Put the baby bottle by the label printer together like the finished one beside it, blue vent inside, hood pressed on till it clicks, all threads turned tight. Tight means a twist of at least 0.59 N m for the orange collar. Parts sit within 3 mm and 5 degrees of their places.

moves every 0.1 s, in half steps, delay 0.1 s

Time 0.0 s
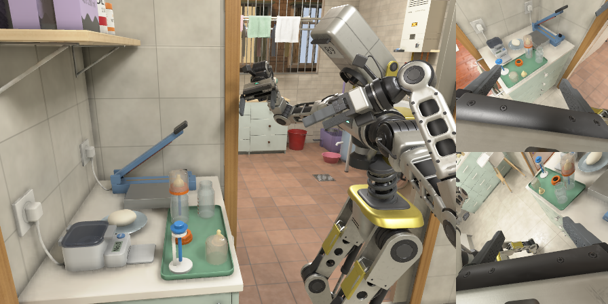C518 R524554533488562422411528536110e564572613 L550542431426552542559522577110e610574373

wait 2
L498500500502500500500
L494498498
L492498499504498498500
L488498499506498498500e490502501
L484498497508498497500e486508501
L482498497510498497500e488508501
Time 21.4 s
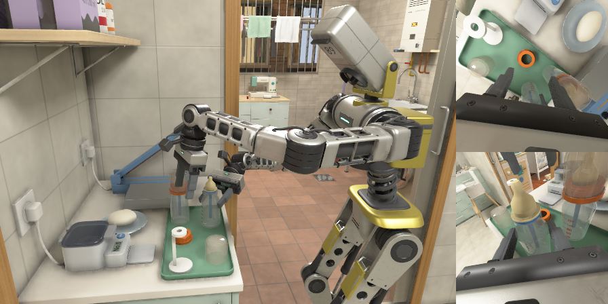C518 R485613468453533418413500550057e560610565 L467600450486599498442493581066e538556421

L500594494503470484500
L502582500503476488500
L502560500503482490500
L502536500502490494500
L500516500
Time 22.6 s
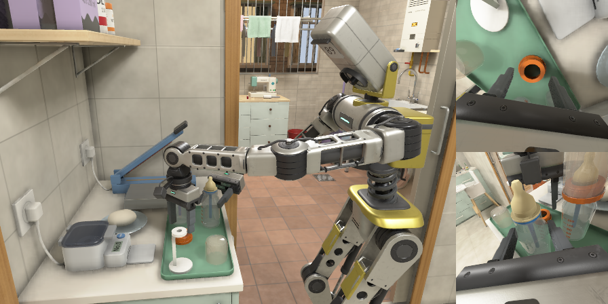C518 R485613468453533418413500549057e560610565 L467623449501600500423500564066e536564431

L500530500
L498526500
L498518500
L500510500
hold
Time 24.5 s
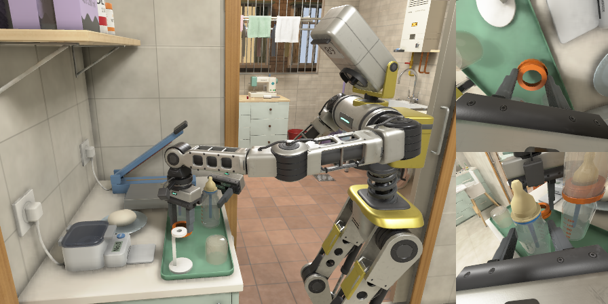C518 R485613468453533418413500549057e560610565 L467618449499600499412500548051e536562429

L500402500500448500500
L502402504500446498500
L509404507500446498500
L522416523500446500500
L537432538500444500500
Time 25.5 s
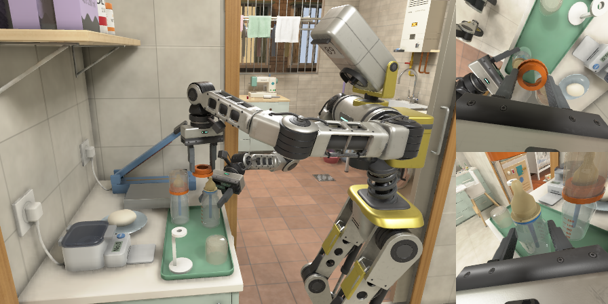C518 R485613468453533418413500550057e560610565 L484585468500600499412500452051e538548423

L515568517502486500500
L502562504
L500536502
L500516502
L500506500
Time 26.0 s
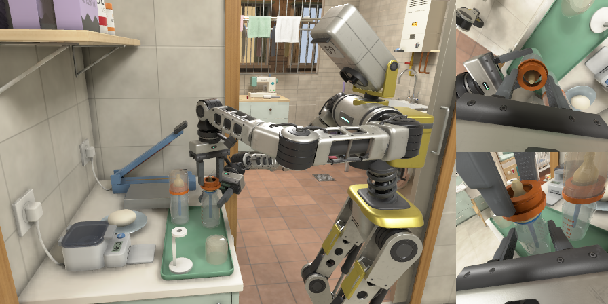C518 R485613468453533418413500549057e560609565 L486597470500600500416500446051e538553421

hold
hold
L498502500
L498504500
L500510500
L500514500
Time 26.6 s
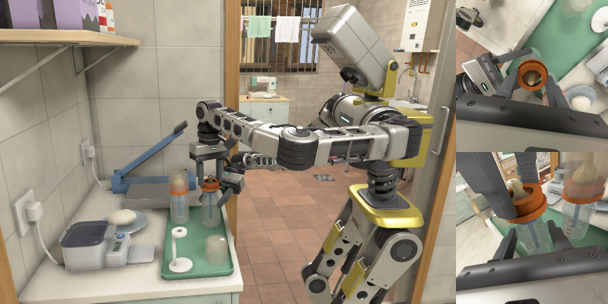C518 R485613468453533418413500549057e560609565 L486598470500600500416500446051e538554421

L500516500
L500514500500508500500
L500510500500546500500
R500500500500500500500 L500504500500586498500
L500504500500604498500
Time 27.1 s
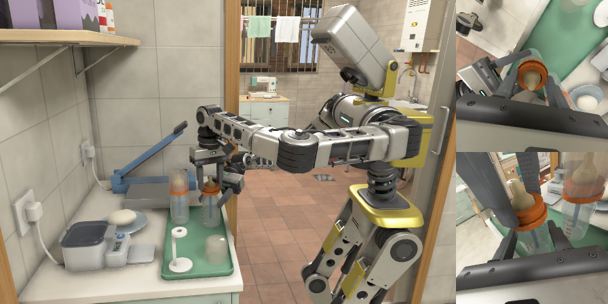C518 R485613468453533418413500550057e560609565 L486601470500600500409500459051e538555421

L500504500500608500500
L502504498500610500500
R500500500500500500500 L502504498500610498500
L500504498500610498500
L500504498500610498500
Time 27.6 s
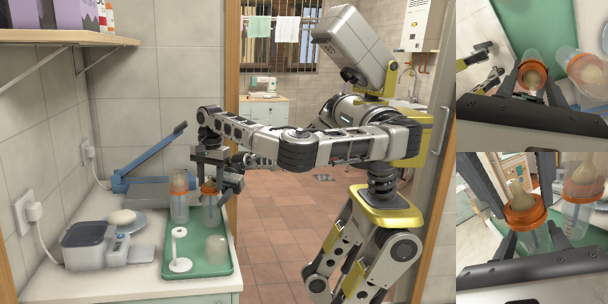C518 R485613468453533418413500550057e560610564 L486601470500600500416500554051e538555421

L502504498500608498500
L502504498500608500500
L502502498500610500500
L500502498498610498500
L500502498498610498500
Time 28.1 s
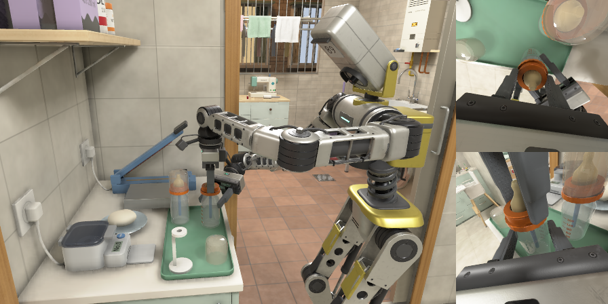C518 R485613468453533418413500550057e560610564 L486601470500600500502500600051e539554420

L500502498500608500500
L502502498500608500500
L500502498498608500500
R500500500 L500500498498608500500
L500500498498608500500
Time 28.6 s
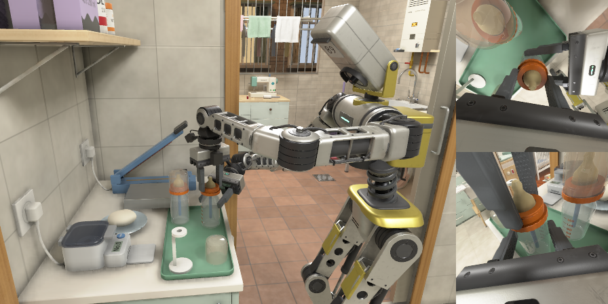C518 R485613468453533418413500550057e560610564 L486601470500600500591500542051e538554420

L500500498500610500500
L500500500500610500500
L500500500500608500500
L500500500500608500500
L500500500500608500500
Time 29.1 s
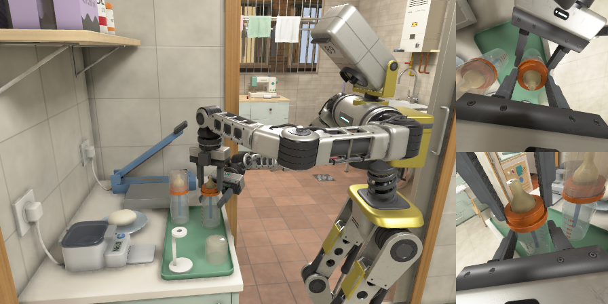C518 R485613468453533418413500550057e560610564 L486601470500600500583500444051e538553420

L500500500500608500500
L500500500500608500500
L500500500500608500500
L500500500500608500500
L500500500500602500500
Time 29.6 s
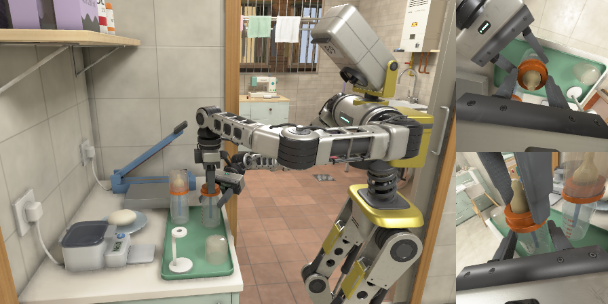C518 R485613468453533418413500550057e560610564 L486601470500600500507500400051e538553421

L500500500500564500500
hold
L500500500500504500500
hold
hold
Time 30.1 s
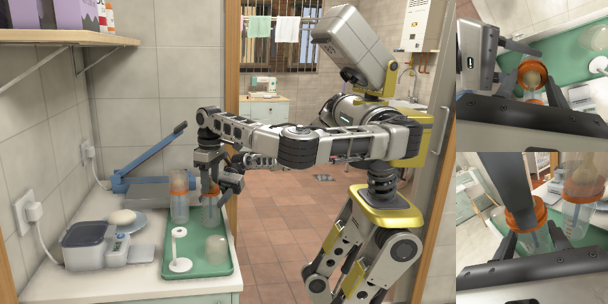C518 R485613468453533418413500550057e560610564 L486601470500600500459500409051e538553421

L500500500500500500511
hold
hold
hold
L500500500500492500500
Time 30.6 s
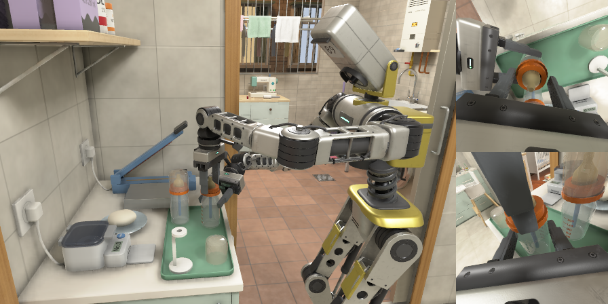C518 R485613468453533418413500550057e560610564 L486601470500600500459500409062e538553421

L500500500500456500500
L500500500500416500500
L500500500500398500500
L500500500500394500500
L500500500500394500500
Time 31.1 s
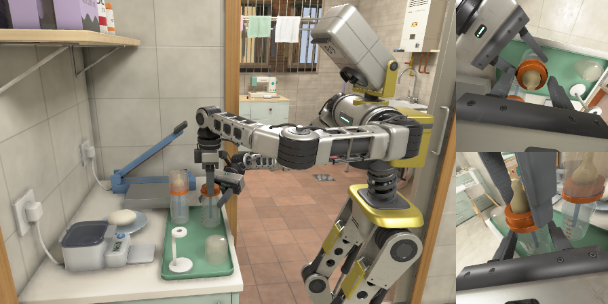C518 R485613468453533418413500550057e560610564 L486601470500600500530500405062e538553421

L500500500498394500500
L500500500498394500500
L500500500500394500500
L500500500500394500500
L500502500500394500500
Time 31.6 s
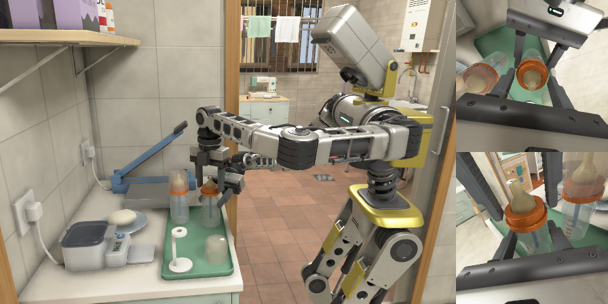C518 R485613468453533418413500550057e560610564 L486601470501600500593499464062e538554421

L500502500500394500500
L500500500500394500500
L500500500500394500500
L500500500498394500500
L500500500498394500500
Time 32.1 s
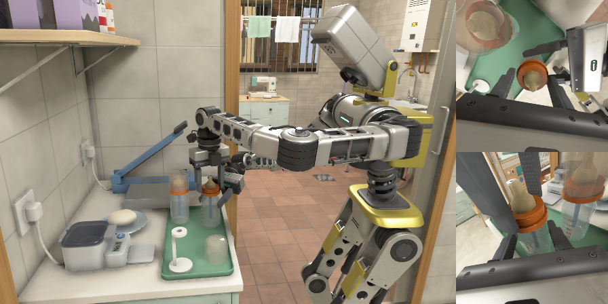C518 R485613468453533418413500550057e560610564 L486602470501600500575500567062e538554421

L500500500500394502500
L500500500500394502500
L500500500500394500500
L500500500500394500500
L500500500498394500500
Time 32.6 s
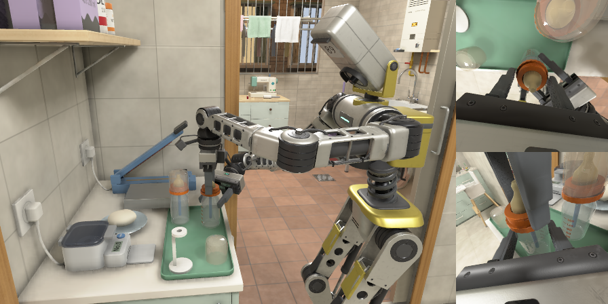C518 R485613468453533418413500550057e560610564 L486602470500600500484500599062e538555421

L500500500498394500500
L500500500500394500500
L500500500500394500500
L500500500500394500500
L500500500500394500500
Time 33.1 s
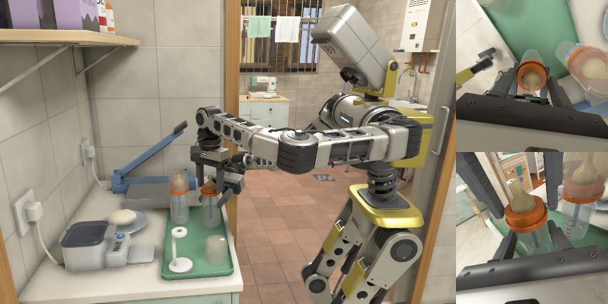C518 R485613468453533418413500550057e560610564 L486602470500600500408501540062e538556421

L500500500500394500500
L500500500500394500500
L500500500500402500500
L502500500500440500500
L502500500500478500500
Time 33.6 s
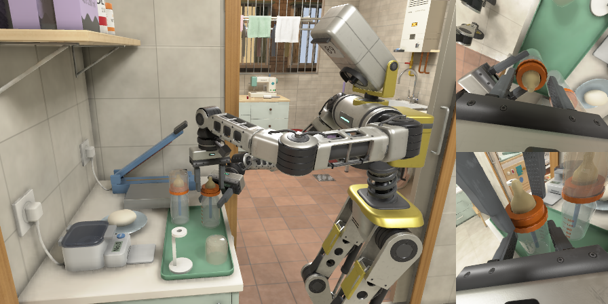C518 R485613468453533418413500550057e560610564 L486602470500600500409500459062e538557421

L500500500
L500500500500500500481
hold
hold
hold
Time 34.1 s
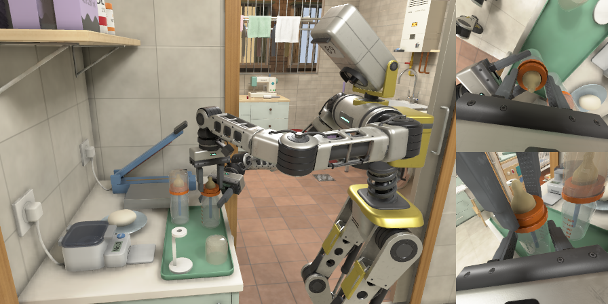C518 R485613468453533418413500550057e560610564 L486602470500600500410500455051e538557421

L500500500500508500500
L500500500500546500500
L500500500500584500500
L500500500500602500500
L500500500500606500500
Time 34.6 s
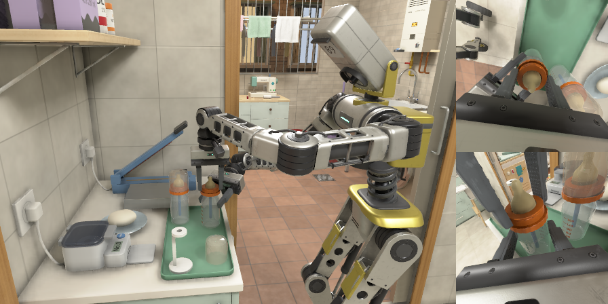C518 R485613468453533418413500550057e560610564 L486602470500600500400500506051e538556421

L500500500500606500500
L500500500500606500500
L500500500500606500500
L500500500500606500500
L500500500500606500500
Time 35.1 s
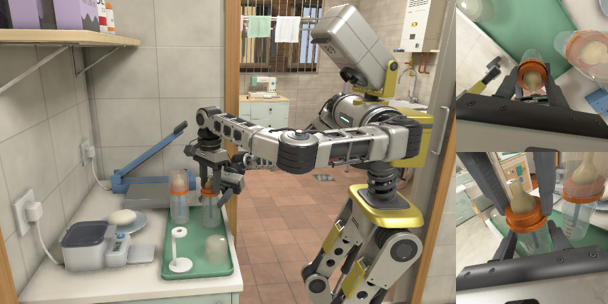C518 R485613468453533418413500550057e560610564 L486602470500600500443500582051e538556421

L500500500500608500500
L500500500500608500500
L500500500500606500500
L502500500500606500500
L502500500500606500500
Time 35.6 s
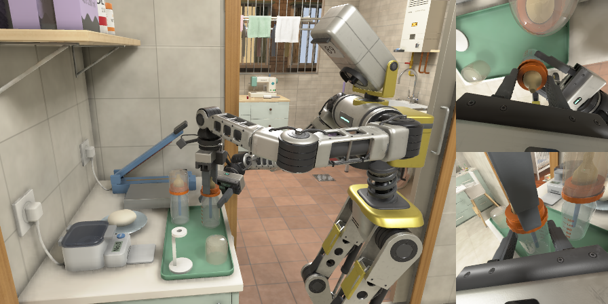C518 R485613468453533418413500550057e560610564 L486602470500600500547500588051e538555421

L500500500500606500500
L500500500500606498500
L500500498500606498500
L500500498500606500500
L500500498500606500500
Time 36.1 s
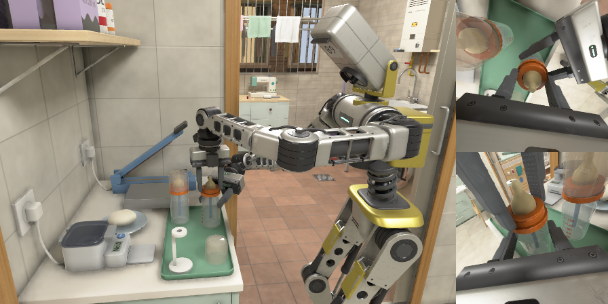C518 R485613468453533418413500550057e560610564 L486602470500600500598500518051e538555421

L500502498500608500500
L500502500500608500500
L500502500500606500500
L500502500500606500500
L500502500500606500500
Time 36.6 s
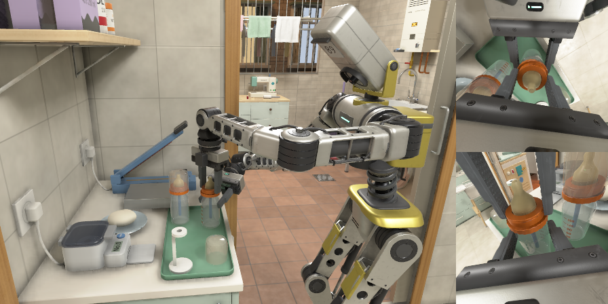C518 R485613468453533418413500550057e560610564 L486602470500600500568500427051e538554421

L500502500500606500500
L500502500500606500500
L500502500500606500500
L500502500500600500500
L498500500500562500500
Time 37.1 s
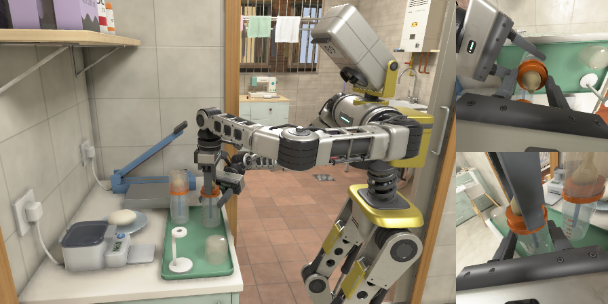C518 R485613468453533418413500550057e560610564 L486602470500600500477500403051e538554421

L498500500500522500500
hold
hold
R500500500500500500490 L500500500500500500511
hold
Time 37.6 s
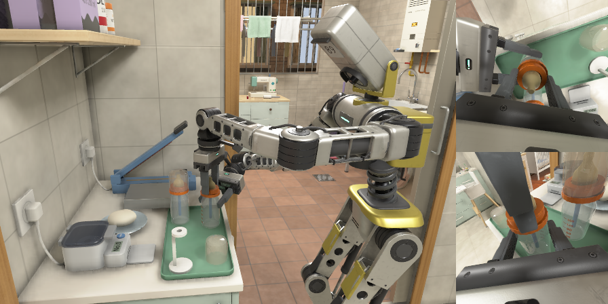C518 R485613468453533418413500550057e560610564 L486602470500600500459500409054e538554421

hold
hold
L500500500500492500500
L500500500500454500500
L500500500498414500500
L500500500498396500500
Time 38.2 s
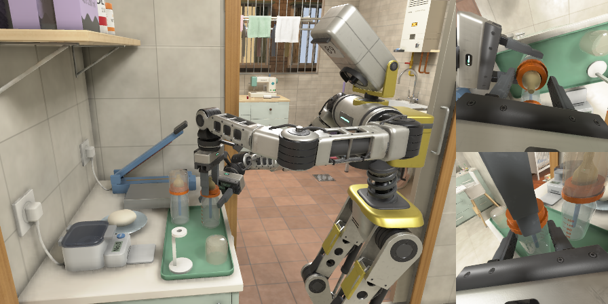C518 R485613468453533418413500550057e560610564 L486602470501600500482500402062e538554421

L500500500500392500500
L500500500500392500500
L500502500500392500500
L500502500500392500500
L500500500500392500500
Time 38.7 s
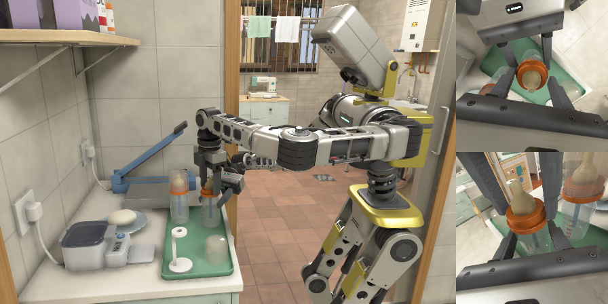C518 R485613468453533418413500550057e560610564 L486603470501600500566499425062e538554421

L500500500498392500500
L500500500498392500500
L500500500500392502500
L500500500500392502500
L500500500500392500500
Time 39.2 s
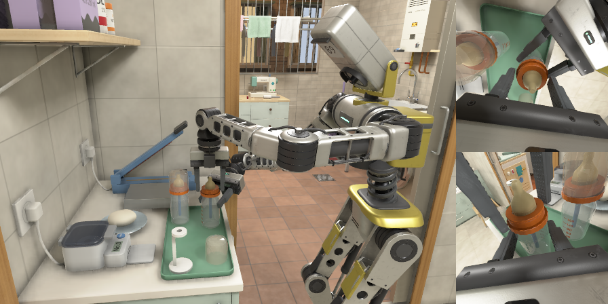C518 R485613468453533418413500550057e560610564 L486603470501600500599500517062e538555421

L500500500500392500500
L500500500498392500500
L500500500498392500500
L500500500500392500500
L500500500500392500500
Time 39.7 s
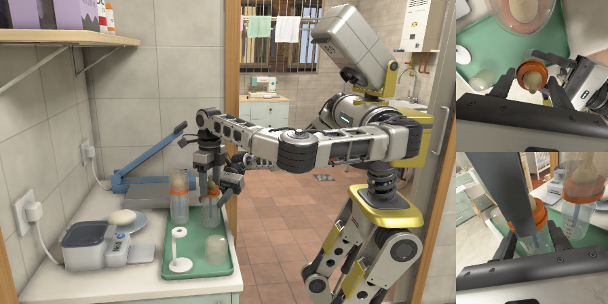C518 R485613468453533418413500550057e560610564 L486603470501600499537500593062e538556421

L500500500500392500500
L500500500500398500500
L500500500498436500500
L500500500498478500500
hold
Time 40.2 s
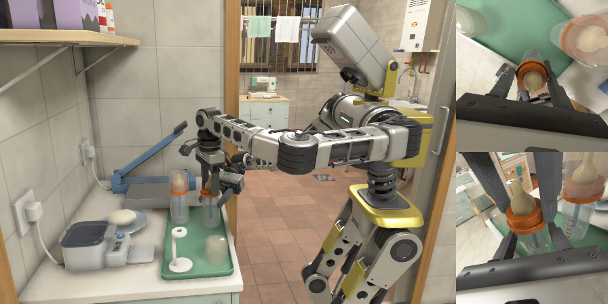C518 R485613468453533418413500550057e560610564 L486603470501600499451501587062e538556421

L500500500500500500481
hold
hold
hold
L500500500500506500500
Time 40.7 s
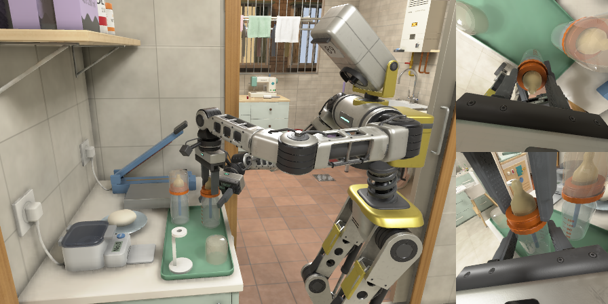C518 R485613468453533418413500550057e560610564 L486603470501600499450501587051e538556421

L500500500502536500500
L500500500502568500500
L500500500500584500500
L500500500500586500500
L500500500500586500500
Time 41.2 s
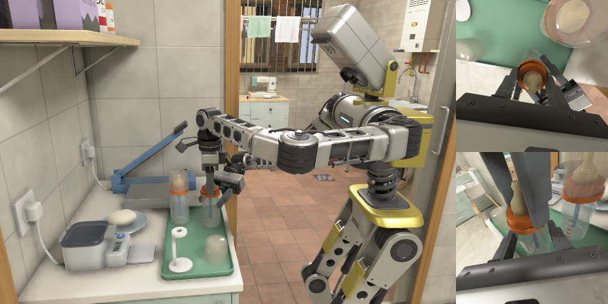C518 R485613468453533418413500550057e560610564 L486603470500600499507501600051e538556421

L500500500502586500500
L500500500500586498500
L500500500500584498500
L500500500500574500500
L502500500500562500500
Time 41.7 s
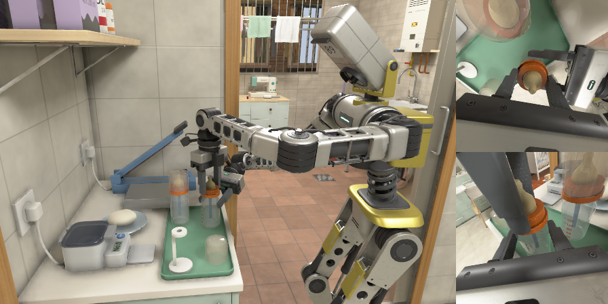C518 R485613468452533419414501551057e560610564 L486603470500600500574500568051e538555421

L502500500500552498500
L502500500500542498500
L500500502500526500500
hold
hold
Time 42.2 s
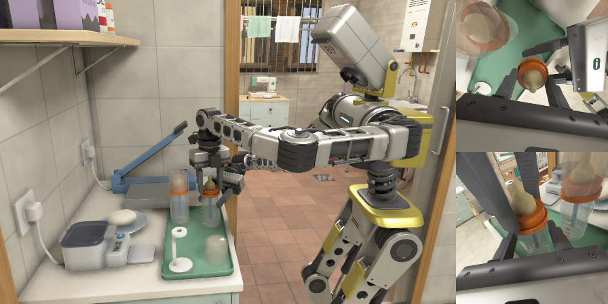C518 R485613469451532419414500552057e561610564 L486603470500600499589500546051e538555421

L500500500502506500490
hold
L500500502500512500500
L500500502500522500500
L500500502500526500500
hold
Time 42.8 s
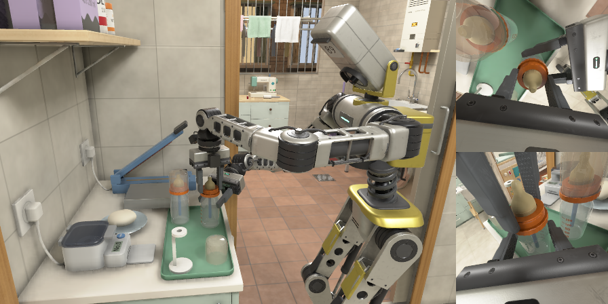C518 R485613469450533420415500553057e561610564 L486603470500600499591500541051e538555421

L502500500
hold
hold
L500500500500506498513
hold
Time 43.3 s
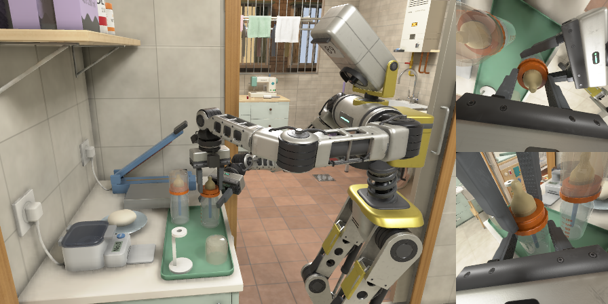C518 R485613469451533419415500552057e561610564 L486603470500600499593500537051e538555421

L500500500500506500500
hold
hold
hold
L500488500
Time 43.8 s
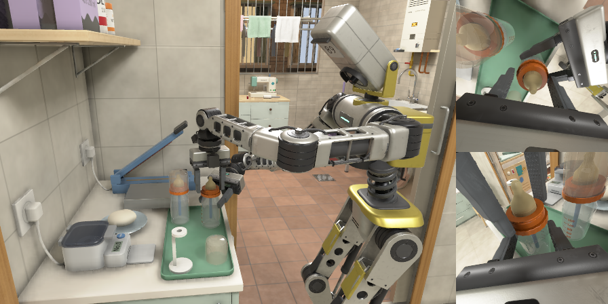C518 R485613468453533418413500550057e560610564 L486603470500600499594500534064e538555421

L502470500
L504444498502498500500
L510428493502494504500
L531446482509478511500
L556482470515460519512
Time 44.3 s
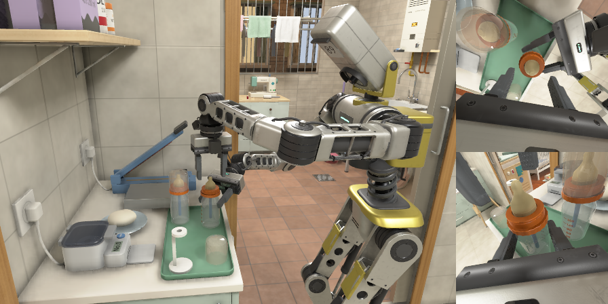C518 R485613468453533418413501550057e560610564 L488590469497600501593502538064e539550420

L568516460518452523500
L567534458518450525500
L557544454518450525500
L541544449518450525500e579522421
L520542443520450525500
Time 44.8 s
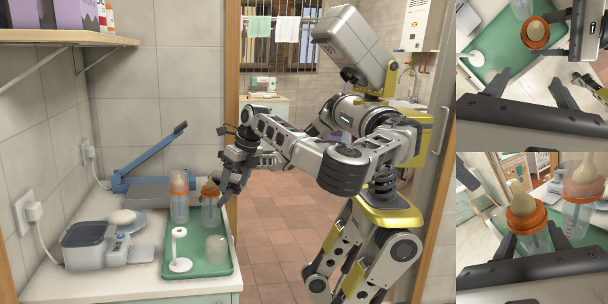C518 R485613468453533418413500550057e560610564 L505598456469594511561511579076e560557389

L502542434520450525500
L481542425518450525500
L469540420518450525500
L465538422518454523500
L467534430515460521500
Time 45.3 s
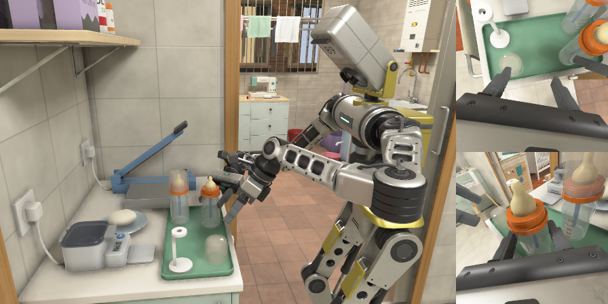C518 R485613468453533418413500550057e560610564 L500609436444582506517504599076e578562378

L475524448509470515500
L486514469505480510500
L493506486
hold
L500500500500500500500
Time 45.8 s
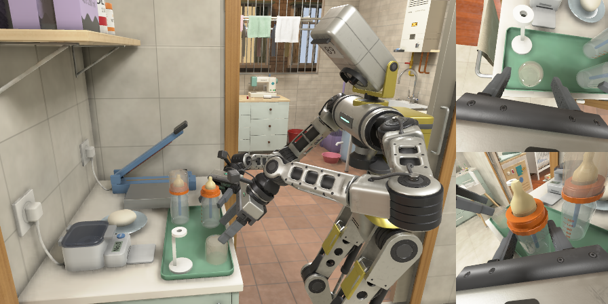C518 R485613468453533418413500550057e560610564 L496612428436577500500500600076e581563377

hold
L500502500
L498508500
L494518500
L488532501
L484542501
L484544499
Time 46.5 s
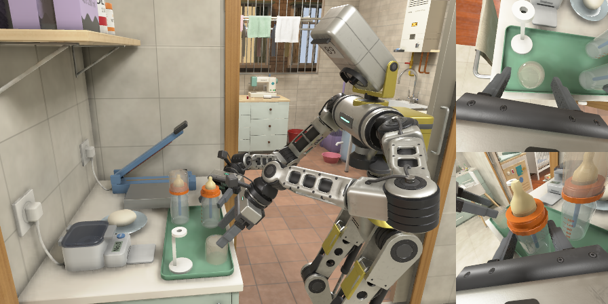C518 R485613468453533418413500550057e560610564 L494616428436577500500500600076e580565377

L484538501
L488530501e488508507
L492522501e490502505
L496510498
hold
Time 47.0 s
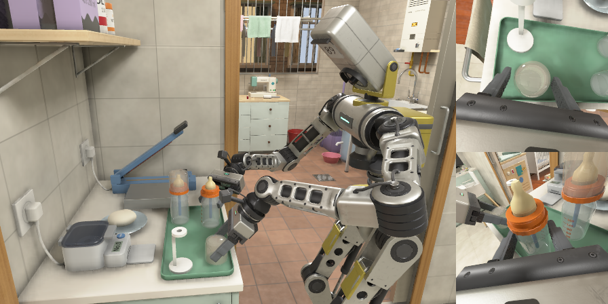C518 R485613468453533418413500550057e560610564 L491626428437577500500500600076e577568379

hold
L500500500502498500476
hold
L500500500500500500500
hold
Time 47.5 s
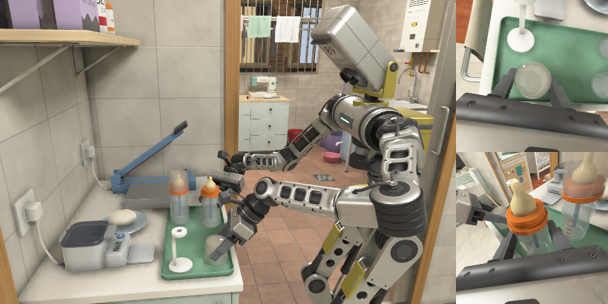C518 R485613468453533418413500550057e560610564 L491626428436577500500499600058e577568379

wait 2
L500486502500502500500
L500470506500504500500
L497446518500508500500
L494426534500512500500
L492416555500514500500
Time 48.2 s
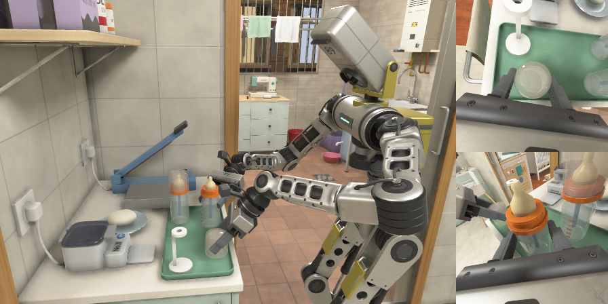C518 R485613468453533418413500550057e560610564 L490620430436577502503499600058e577566379

L490416567500514500500
L489418573500516500500
L487418573500516500500e450476529
L489418573500516500500e448468533
L489416573500514500500
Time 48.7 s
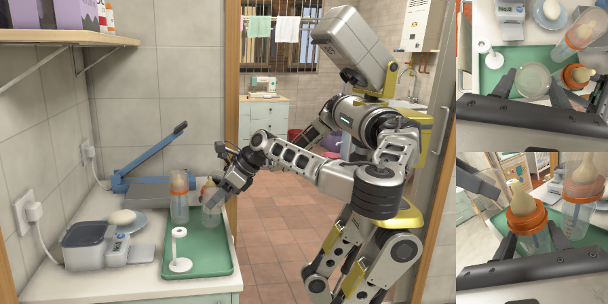C518 R485613468453533418413500550057e560610564 L488597447437577511517500599058e566561384

L489418573500514500500
L489424571500516500500
L490462565500514500500
L492508555500510500500
L494552532500506502500
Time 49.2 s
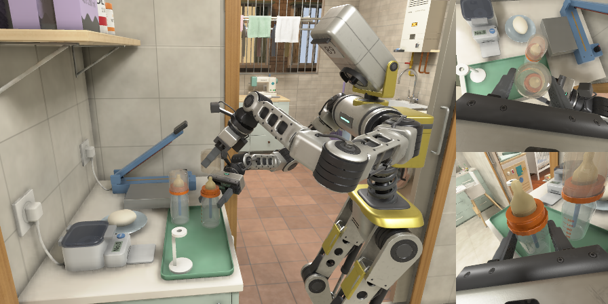C518 R485613468453533418413500550057e560610564 L485578467440578520531500595058e553554396

L499576510
L500568500
L500542500
L500520500
hold
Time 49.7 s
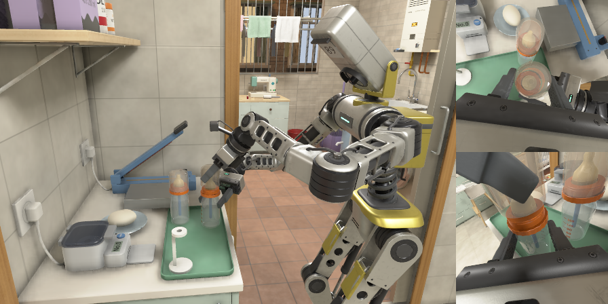C518 R485613468453533418413500550057e560610564 L484593471440577521533500594058e552561397

hold
hold
L500500498
L500504498
L502506500
L500508500
